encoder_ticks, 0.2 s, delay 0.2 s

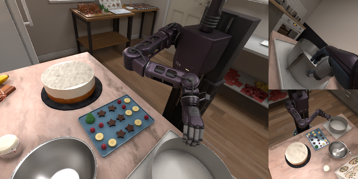R joints 80 -7 -93 110 23 -68 75, 357 286 91, 23 33 -91, 53 74 41, 28, tips 12 19 104, 17 60 105, 3 59 105, -10 60 102, -24 62 92. Torso joints 613. Base. Camera 705 366 527, -47 -59 -66, -83 54 11
2960,1970,993,3305,2308,1279,2896,28,12,19,104,17,60,105,3,59,105,-10,60,102,-24,62,92,613,0,0,2048

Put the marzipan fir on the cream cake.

3108,1994,1027,3390,2426,1248,2965,28,12,19,104,17,60,105,3,59,105,-11,60,103,-24,62,92,613,0,0,2048
